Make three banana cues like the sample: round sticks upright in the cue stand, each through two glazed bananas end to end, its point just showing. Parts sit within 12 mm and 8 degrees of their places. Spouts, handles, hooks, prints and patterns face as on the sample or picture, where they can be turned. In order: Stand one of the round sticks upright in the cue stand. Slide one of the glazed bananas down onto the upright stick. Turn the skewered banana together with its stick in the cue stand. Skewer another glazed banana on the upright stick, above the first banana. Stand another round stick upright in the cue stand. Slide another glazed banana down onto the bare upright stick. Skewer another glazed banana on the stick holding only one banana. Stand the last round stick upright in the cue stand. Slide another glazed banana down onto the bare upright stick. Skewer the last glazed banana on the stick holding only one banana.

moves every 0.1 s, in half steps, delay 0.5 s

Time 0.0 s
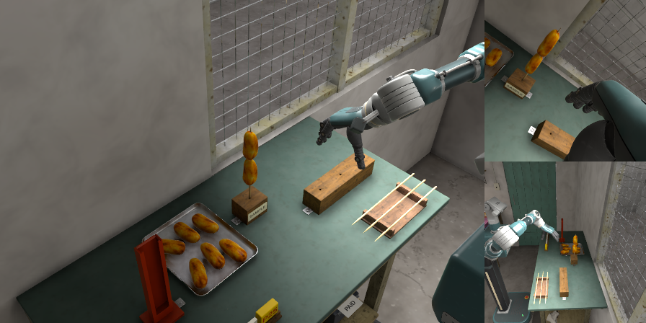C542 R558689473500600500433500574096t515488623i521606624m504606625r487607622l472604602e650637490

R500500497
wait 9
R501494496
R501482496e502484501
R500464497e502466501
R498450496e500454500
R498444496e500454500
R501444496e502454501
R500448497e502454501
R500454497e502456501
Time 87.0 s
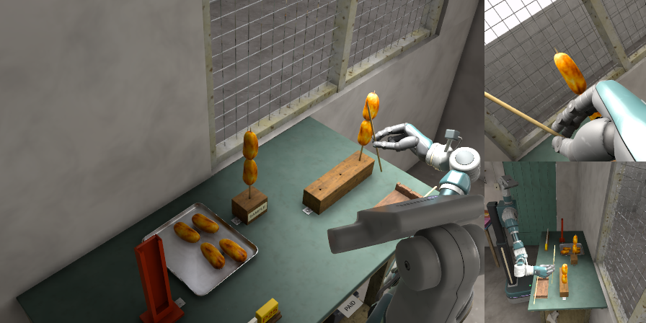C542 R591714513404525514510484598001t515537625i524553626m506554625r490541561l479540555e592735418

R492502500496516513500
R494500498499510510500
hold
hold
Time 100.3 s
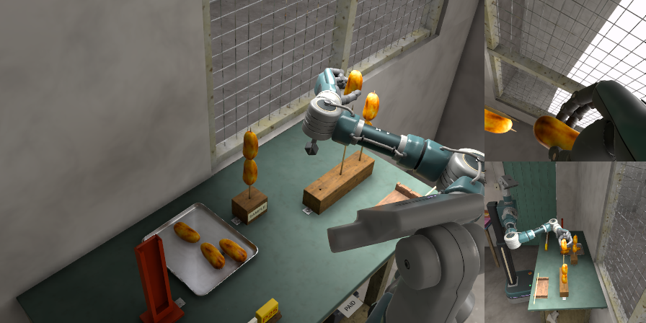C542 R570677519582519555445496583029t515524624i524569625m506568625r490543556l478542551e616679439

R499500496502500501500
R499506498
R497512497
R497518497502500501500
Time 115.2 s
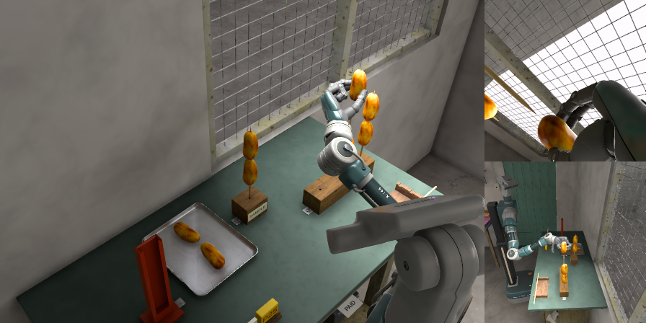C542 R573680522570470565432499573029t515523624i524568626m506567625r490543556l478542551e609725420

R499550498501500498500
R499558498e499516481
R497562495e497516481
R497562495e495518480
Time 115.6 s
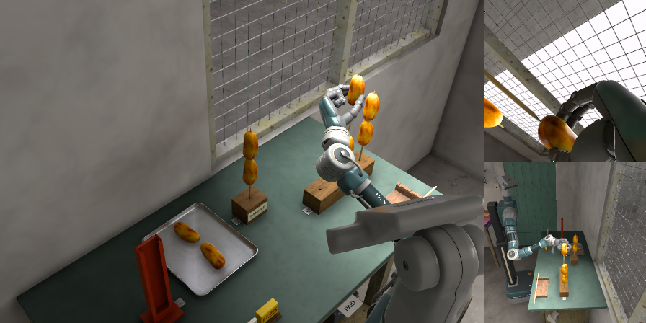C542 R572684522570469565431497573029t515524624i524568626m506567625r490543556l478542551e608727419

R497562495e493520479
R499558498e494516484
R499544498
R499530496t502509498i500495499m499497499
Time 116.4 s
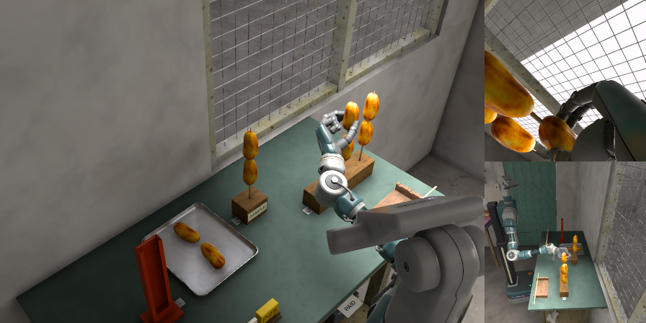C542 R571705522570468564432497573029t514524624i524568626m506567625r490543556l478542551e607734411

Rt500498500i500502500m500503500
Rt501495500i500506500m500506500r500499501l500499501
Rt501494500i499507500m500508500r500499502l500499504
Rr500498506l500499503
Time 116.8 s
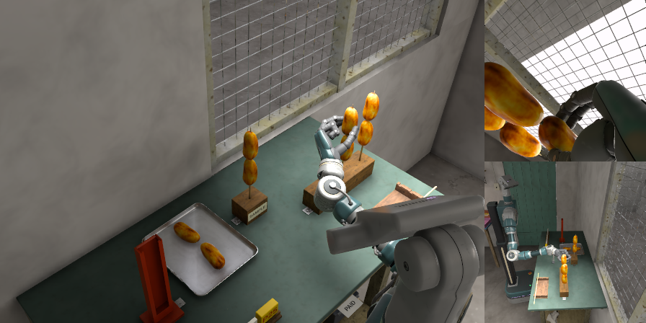C542 R571708521570468565431498573032t514522625i525569626m506568625r490543556l478542551e606735410

Rr500499504l501499506
Rr500497504l501499504
Rr500498503l501499504
Rr500499503
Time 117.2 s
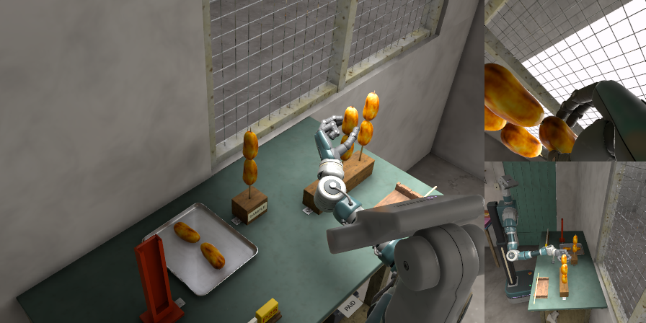C542 R571709521570468565431498573039t514519625i525574626m506573625r490542556l478541552e606735410

R499498498
R494500492
R489504487r500501501
R481506478498500501500r500501501
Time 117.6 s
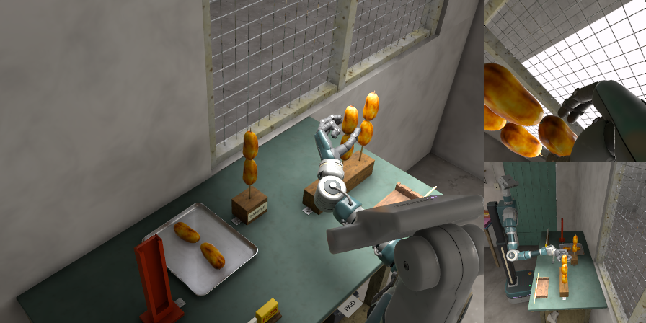C542 R571709521570468565431498573047t515515625i524578626m506578625r490540562l479539558e606735410

R477508471494500507500t500503500i500497500m500498500r500501502
R478510467488500513500t500508500i500491500m500492500
R483512464483500518500t500512500i500487500m500488500
R495512465477500523500t500512500i500491500m500488500
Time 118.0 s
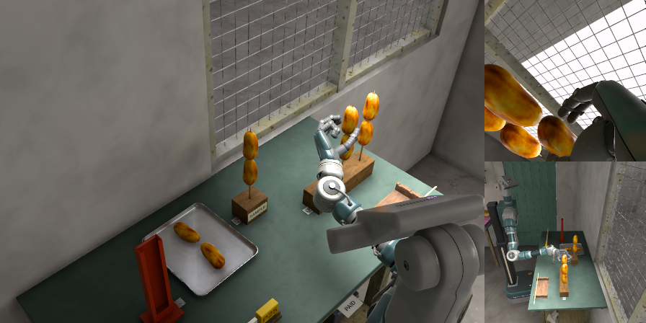C542 R571709521570469565431498573047t515515625i524578626m506578625r490539564l479539559e606735410

R505512466474500528500t500504500i500493500m500495500
R515514467471500529500t500504500m500496500
R522516467471500529500t501503499i500496499m500498499r500500499
R530518467471500529500t500501500i500499500m500498500r500500499
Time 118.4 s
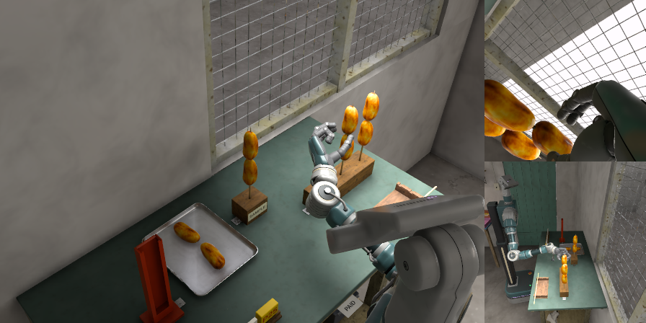C542 R566711516571477566432498573037t515520625i524572626m506573625r490540566l479539559e604738408

R536520468473500530500t500502500r500499500
R542522470473500530500i500501500r500500501
R545526473471500529500
R550528476471500529500
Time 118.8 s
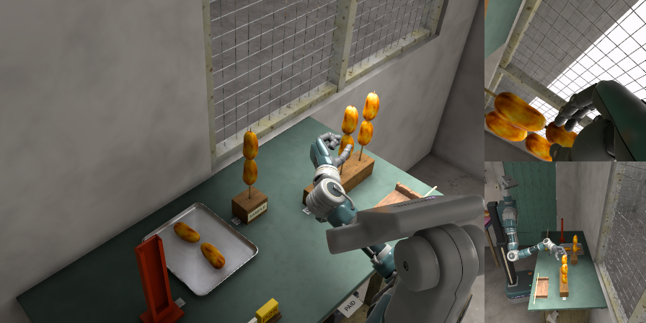C542 R568716509573503569431499573020t515528625i524563626m506564625r490540566l479539559e603740404

R556530478471500529500
R559532481471500529500r500500499
R563530484471500531500
R563532488471502529500
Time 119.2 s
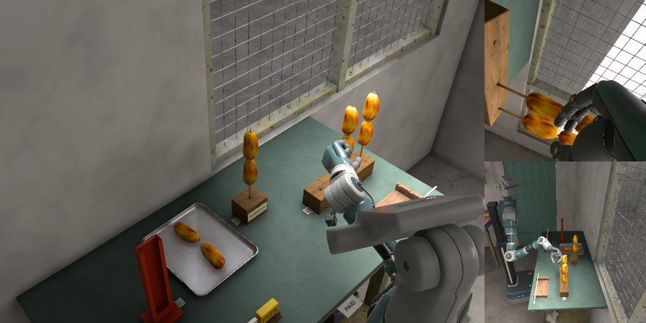C542 R575721503569532565431499573017t515531624i524562626m506563625r490540566l479539559e606741400

R565532491471502529500
R565532491473500530500
R565532491473500530500
R564532493471500529500
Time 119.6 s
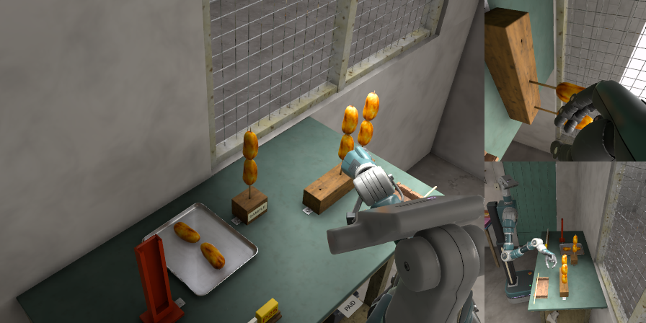C542 R586729499559558557431499573016t515531624i524563625m506563625r490540566l479539559e612740396

R562532494471500529500
R555530495471500529500
R552530494471500529500
R545528494471502529500
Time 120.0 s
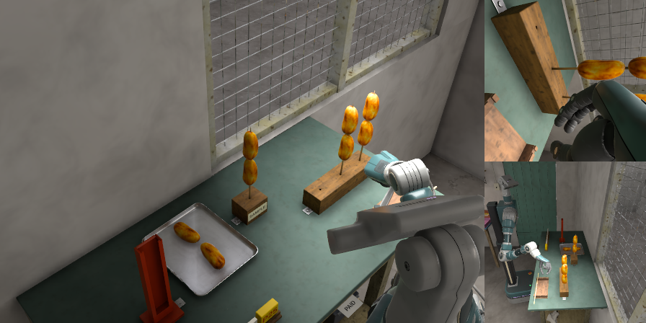C542 R599737497544579543431499573016t515531624i524563625m506563625r490540566l479539559e616739394

R538530496473502530500
R530526498476500527500
R521522498480500521500
R513516497484500514500
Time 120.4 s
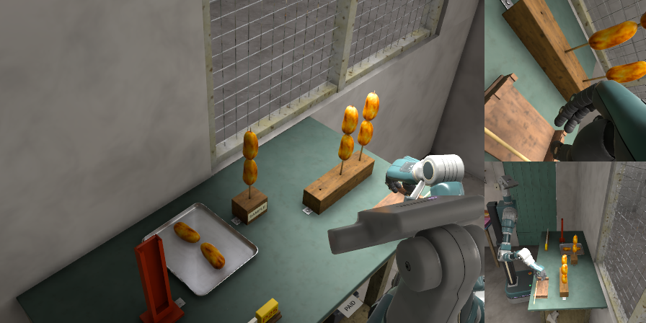C542 R611744496526593525431500573016t515531624i524563625m506563625r490540566l479539559e619736395

R507510498489500509500
R502504499495500505500
hold
R499498498
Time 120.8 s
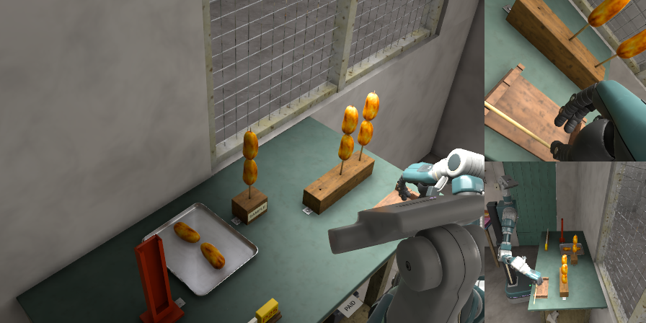C542 R617750495506600507432499573016t515531624i524563625m506563625r490540566l479539559e621732400

R499498498500500500500
R499500498
R497506497
R495514496
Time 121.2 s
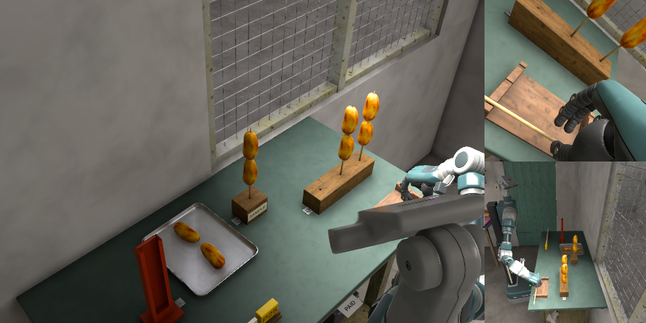C542 R619752494500600500432500573016t515531624i524563625m506563625r490540566l479539559e622730403

R495522496
R497528497
R497526497
R499518498
R499508498
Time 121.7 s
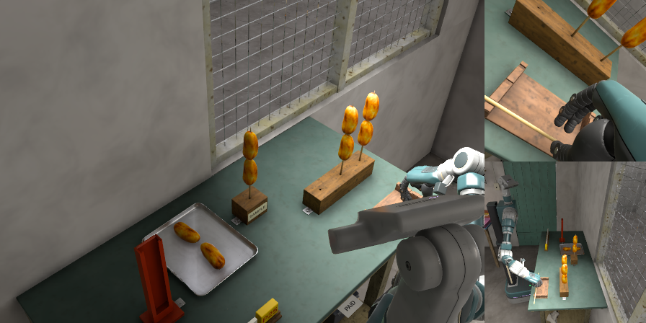C542 R618753494500600500432500573016t515531624i524563625m506563625r490540566l479539559e621730403

hold
hold
Rt500503500i500497500m500498500
Rt500505500i500495500m500495500
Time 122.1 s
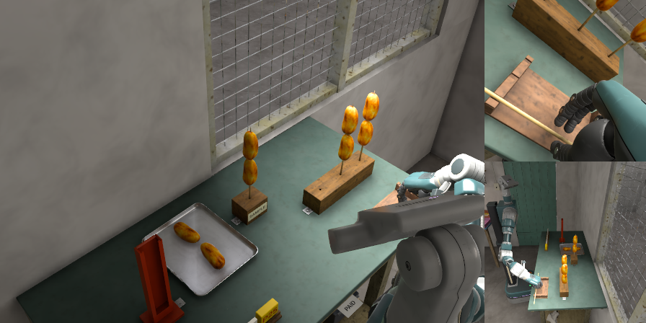C542 R618759494500600500432500573016t515531624i524563625m506563625r490540566l479539559e620732402

Rt500505500i500495500m500495500
Rt500505500i500494500m500495500
Rt500505500i500494500m500495500
Rt500505500i500494500m500495500
Rt500500499i500498500m500494500
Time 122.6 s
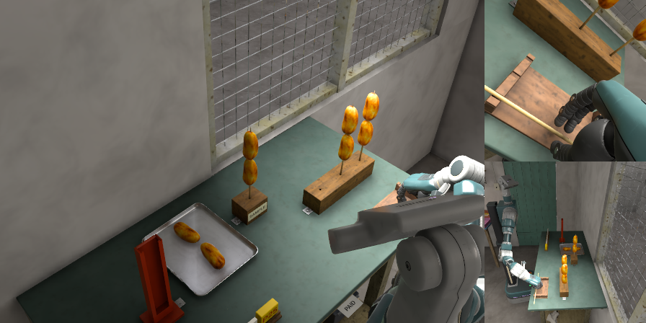C542 R618759494500600500432500573015t515532624i524562626m506562625r490540566l479539559e620732401

Rt500505498i499497499m500498499r500500499
Rr500500497l500501498
Rt501508498i499496498m500499498l500500497
Ri500497499r500500497
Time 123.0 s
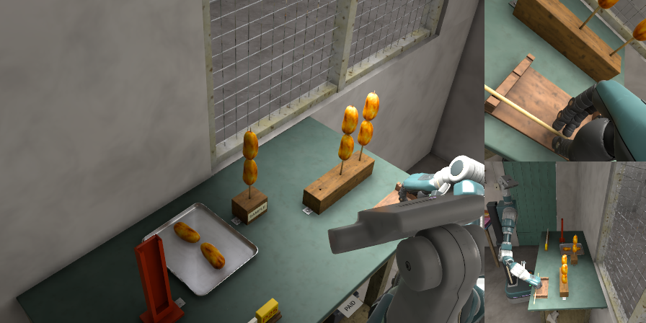C542 R618759494500600500432500573003t515537625i524555626m506556626r490540566l479539559e620732401

Rr500501498l500500498
hold
R498498499
hold
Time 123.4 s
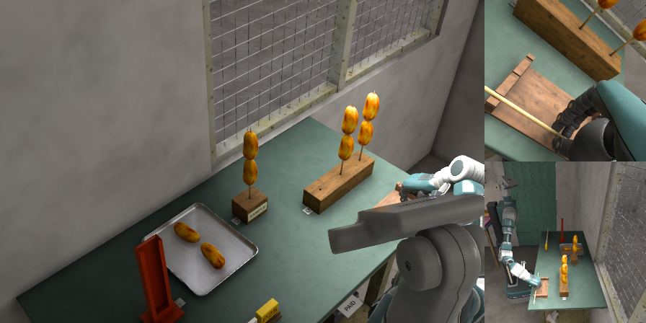C542 R618759494500600500432500573001t515537625i524554626m506554626r490540565l479539559e620732401

R498500499
R498500499
hold
hold
hold
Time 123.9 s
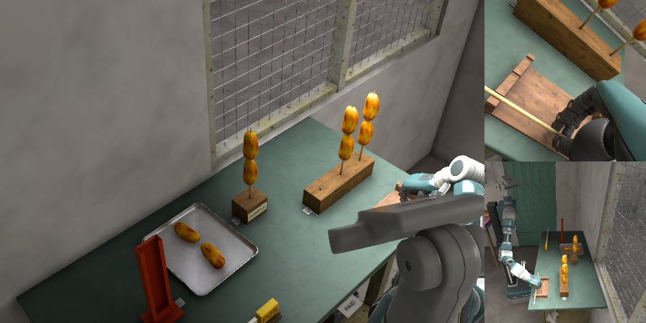C542 R618759494500600500432500573001t515538624i525554626m507554625r490541562l478540556e620732401

R499496498
R499492498
R498486499499500502500
R499472498497500503500
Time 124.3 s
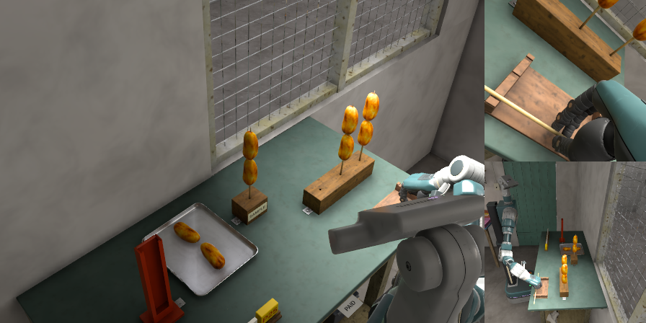C542 R618759494500600500432500573001t515538625i525554626m507554625r490541562l478540556e620732402

R499458498493502509500i498496498r500500499
R498440493487502515500
R496428493482504520500
R493420488479506525500
R492418485477508529500
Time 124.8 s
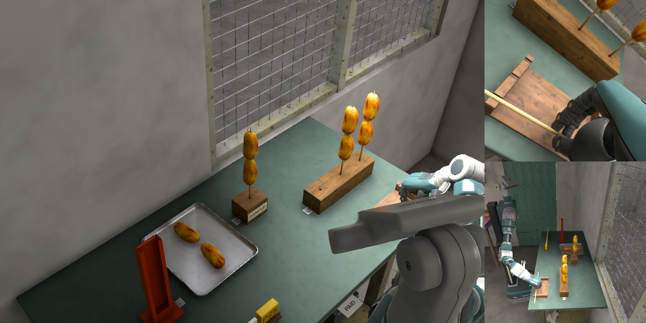C542 R618758494500600500432500573001t515538625i525554626m507554625r490541562l478540556e620732402

R488418482476508533500e515460527
R486422482476508533500e527458516
R483430485478510533500e532462505
R478436490480514534500e529470500
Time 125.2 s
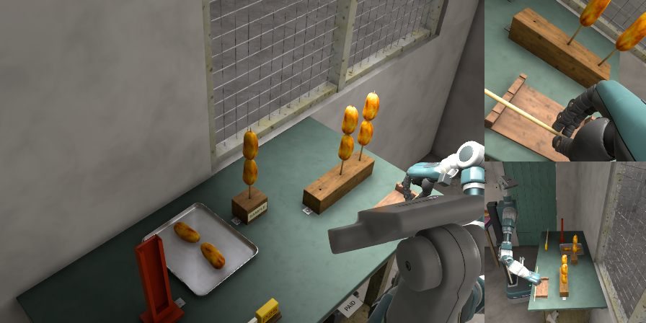C542 R617747493490599492433499574001t515538625i524553625m507555625r490541561l478540555e622727407

R472446496483516533500e524476496
R466454503485518533500e509490496
R461464508487520534500
R455474512489522532500
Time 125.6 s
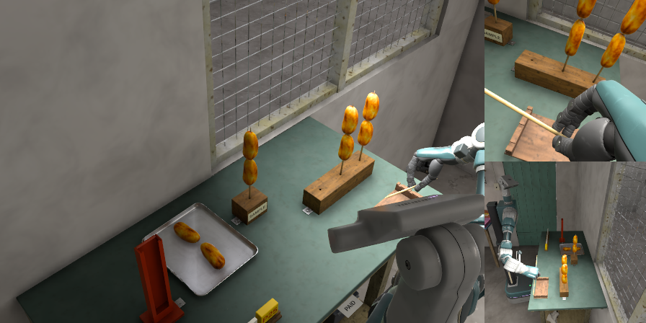C542 R614731490468592478437497578001t515538625i523554625m507555625r490541561l478540555e625720412

R452482516491524531500
R450488517493526531500
R448494515493526531500
R449498513494528529500i500497499
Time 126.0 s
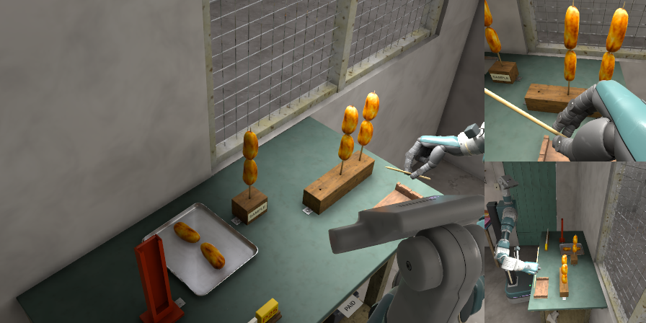C542 R608719489445579471447494585001t515538625i523554625m507555625r490541561l478540555e630716411

R449500511496528528500
R452500509496530528500
R454502510496530528500
R456504509497530526500
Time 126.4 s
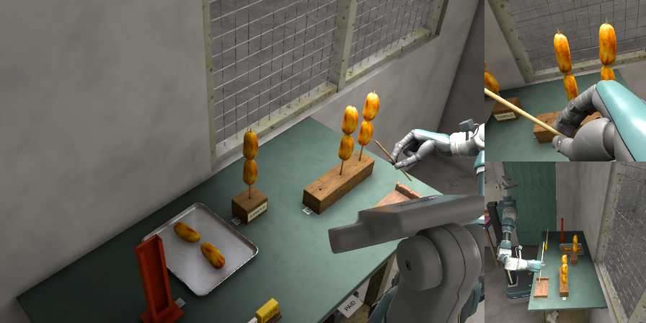C542 R598714493425562477464490593001t515538625i523554625m507555625r490541561l478540555e624722410

R457504507499532527500
R459504505499532527500
R462506504497532526500
R465506505497532526500
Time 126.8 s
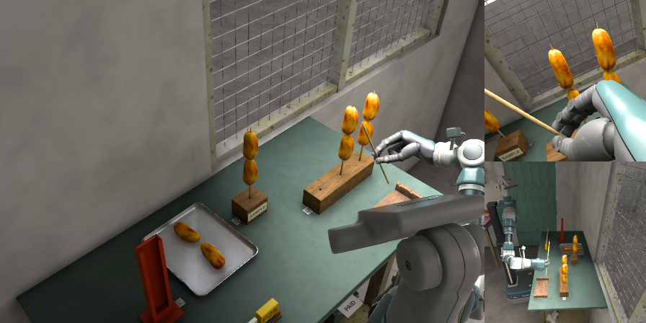C542 R588713496411545492485488598001t515538625i524554625m507555625r490541561l478540555e616733405

R468506504499532527500
R468506502499530525500
R475506501498528522500
R479504500499524520500
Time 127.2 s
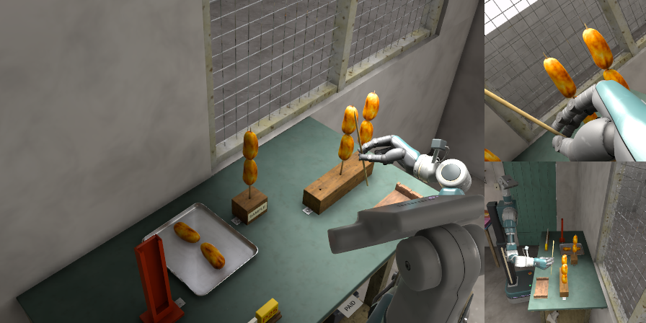C542 R579713499404527512509489599001t515538625i524554625m507555625r490541561l478540555e604743398

R485504500498516514500
R492502500500510508500
R499500498501506504500
hold
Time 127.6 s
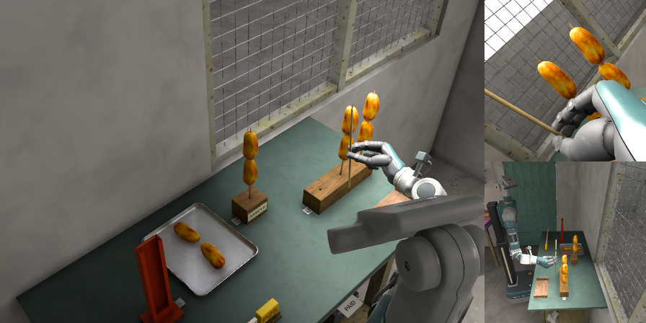C542 R572714501406510533532495595001t515538625i524554625m507555625r490541561l478540555e589750391

hold
hold
hold
hold
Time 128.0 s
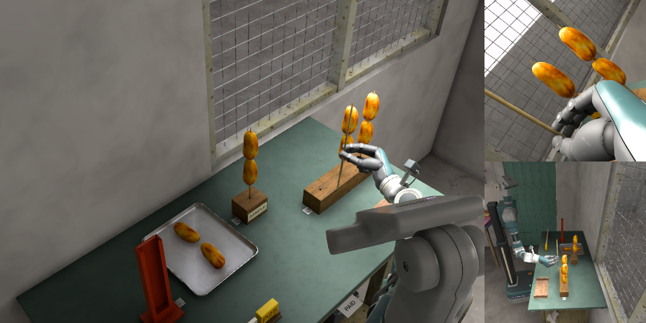C542 R569715502410501544544500590001t515538625i524554625m507555625r490541561l478540555e579752387

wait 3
R494500500498500499500
R484500506
R470500512496500501500
R460502516494500500500
R458506515494500500500
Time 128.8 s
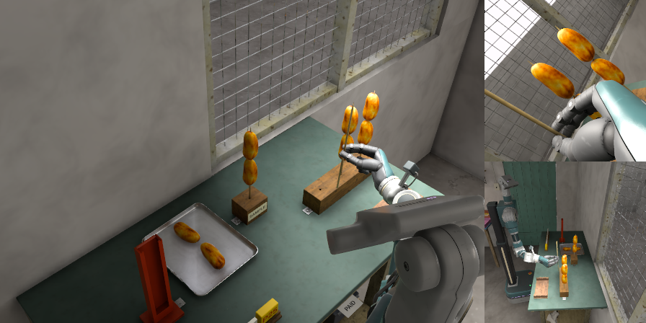C542 R569715502411500545545500589001t515538625i524554625m507555625r490541561l478540555e578753386

R465506513496500501500
R478506506
R489504503
hold
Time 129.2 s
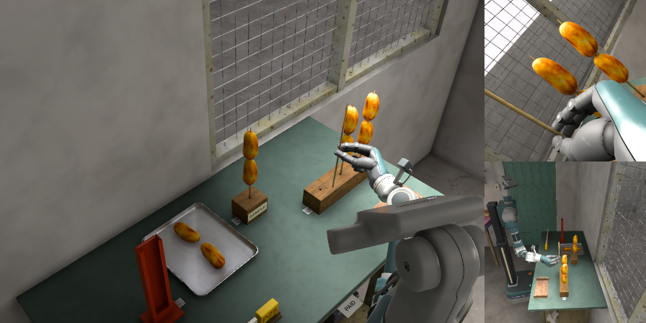C542 R565716504411501545545502589001t515538625i524554625m507555625r490541561l478540555e577752388

hold
Rt502507499m499497499
hold
hold
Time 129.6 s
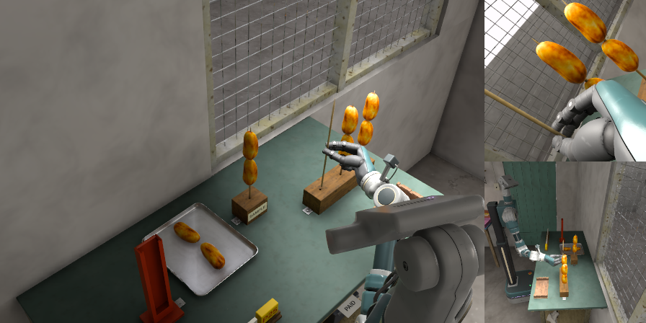C542 R559717507411502545545505589001t515538625i524554625m507555625r490541561l478540555e572752390

R499500496
R499502496
R499506496
R501510498
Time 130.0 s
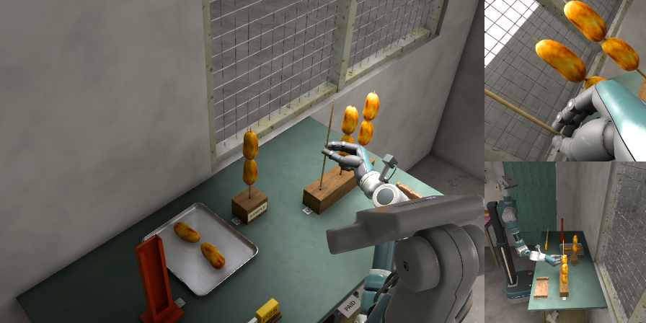C542 R558717507411502545545505589001t515538625i524554626m506555626r490541561l478540555e572752390

R501514498
R501516498
R499524496
R499532496
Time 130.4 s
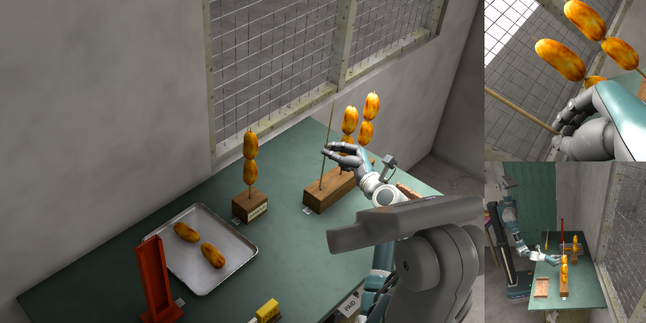C542 R558718507411502545545505589001t516538625i524554626m506555626r490541561l478540555e572752389

R501540496
R501542496
R501534496
R501524498t501505498i499498500
